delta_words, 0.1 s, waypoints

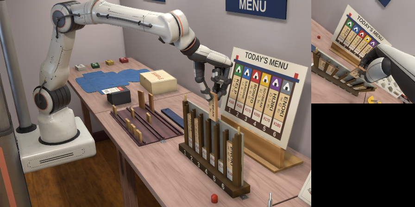R 161 433 1179, 5 100 -1, 90 -4 43, 5, tips 22 53 176, 33 79 178, 9 78 178, -14 61 79, -31 60 72. Base. Camera 732, -3 36 93, 100 8 0

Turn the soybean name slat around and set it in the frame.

R down 10 cw 1 close 5t502515496i499494498m500493497r500500500l501500500
